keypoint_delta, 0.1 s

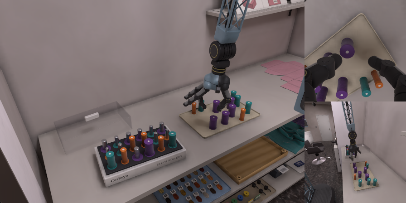R 252 611 942, -7 100 2, -97 -8 22, 47, tips 0 -36 176, 30 122 159, 0 34 178, -30 125 157. Camera 750, -3 52 86, 100 5 0

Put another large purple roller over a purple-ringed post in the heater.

R547511525506500497498501500t500499500i500503497m500500500r500500500
